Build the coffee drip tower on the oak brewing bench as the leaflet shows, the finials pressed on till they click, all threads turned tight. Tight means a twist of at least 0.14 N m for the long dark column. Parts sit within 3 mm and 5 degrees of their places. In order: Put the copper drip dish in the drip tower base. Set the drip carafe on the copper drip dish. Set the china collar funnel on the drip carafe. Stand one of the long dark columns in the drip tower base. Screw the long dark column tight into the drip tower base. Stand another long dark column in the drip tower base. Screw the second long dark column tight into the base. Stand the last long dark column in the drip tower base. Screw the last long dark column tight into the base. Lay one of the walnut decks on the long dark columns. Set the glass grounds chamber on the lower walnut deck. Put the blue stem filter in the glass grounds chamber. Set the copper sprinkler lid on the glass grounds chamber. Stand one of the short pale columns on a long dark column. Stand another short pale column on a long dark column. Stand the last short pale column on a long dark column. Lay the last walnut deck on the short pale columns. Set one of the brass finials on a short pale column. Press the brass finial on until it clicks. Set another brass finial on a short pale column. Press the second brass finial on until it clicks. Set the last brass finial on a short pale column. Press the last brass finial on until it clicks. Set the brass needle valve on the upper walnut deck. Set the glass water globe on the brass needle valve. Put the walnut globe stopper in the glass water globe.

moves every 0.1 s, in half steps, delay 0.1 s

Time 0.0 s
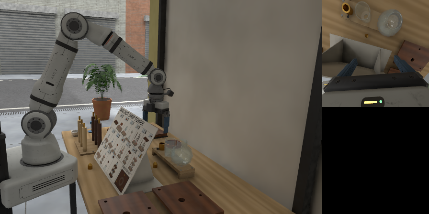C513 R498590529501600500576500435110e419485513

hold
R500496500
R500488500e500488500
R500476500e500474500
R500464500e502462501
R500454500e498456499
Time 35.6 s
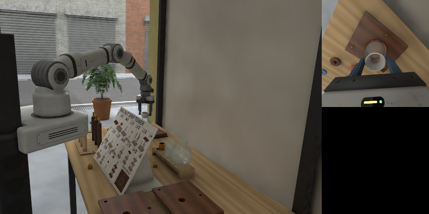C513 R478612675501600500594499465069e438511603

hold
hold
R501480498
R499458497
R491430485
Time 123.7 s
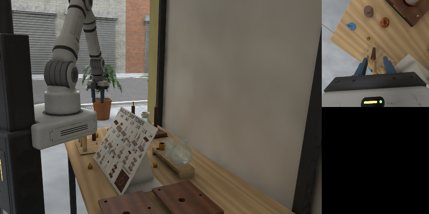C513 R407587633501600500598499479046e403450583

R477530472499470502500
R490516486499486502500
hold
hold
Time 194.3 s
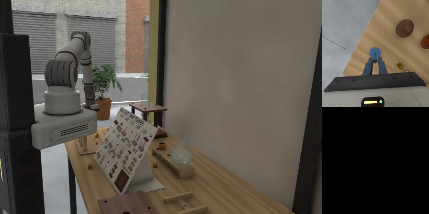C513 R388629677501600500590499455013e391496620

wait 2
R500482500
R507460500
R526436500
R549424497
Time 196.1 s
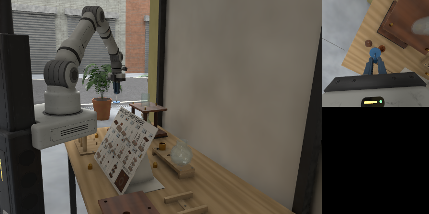C513 R433575676501600500590500455013e415466600

R578416499
R578418499
R580420500
R583426500
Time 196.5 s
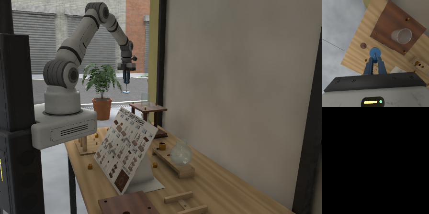C513 R449558676501600500590500455013e421462595

R593452499
R602486500500500500500
R592524500
R571548499
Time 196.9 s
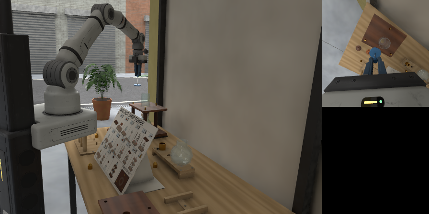C513 R468547675501600500590500456013e430465594

R539552498
R517540499
R506520499
hold
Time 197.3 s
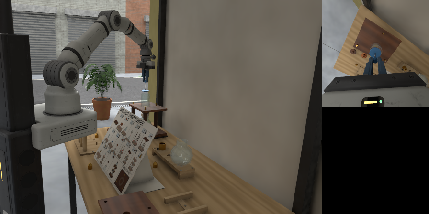C513 R478557675501600500590500456013e436471597

hold
R498500499
hold
hold
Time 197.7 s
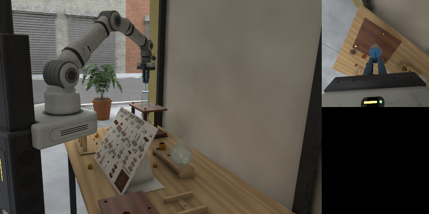C513 R478558675501600500590499456013e436471597

R500498500
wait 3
R500502500
R501504498
R501508498
R501508498
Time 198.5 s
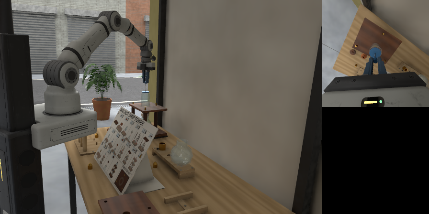C513 R478558675501600500590499456013e436472597

R500508500
R500508500
R500510500
R501510498
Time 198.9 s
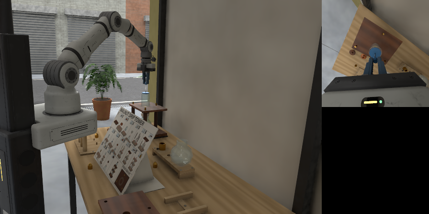C513 R478560675501600500590499456013e436472597

R500508500
hold
hold
hold
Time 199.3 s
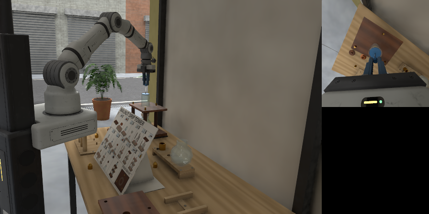C513 R479562675501600500590499456013e436473598

R501510498
R501522498
R499538497
R498548499
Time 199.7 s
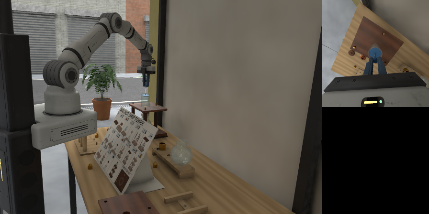C513 R479565675501600500590499456013e437473598

R500554500
R500554500
R500544500
R498536499
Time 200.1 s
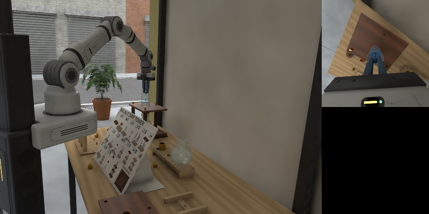C513 R479575675501600500590499456013e438477601

R498524499
R500514500
hold
hold
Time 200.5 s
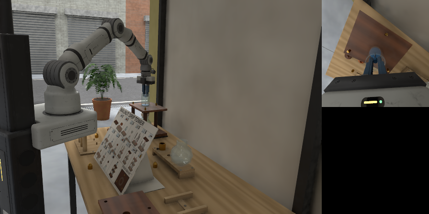C513 R479580675501600500590499456013e439480602

hold
R500500500500500500510
R500500500500500500506
hold
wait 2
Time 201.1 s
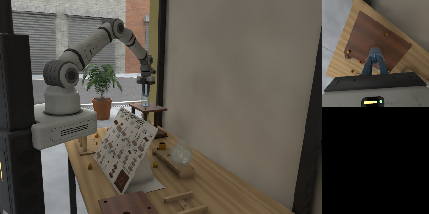C513 R479580675501600500590499456019e439480602

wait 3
R498482499
R498460499
R492428497
R481410493
R452416482
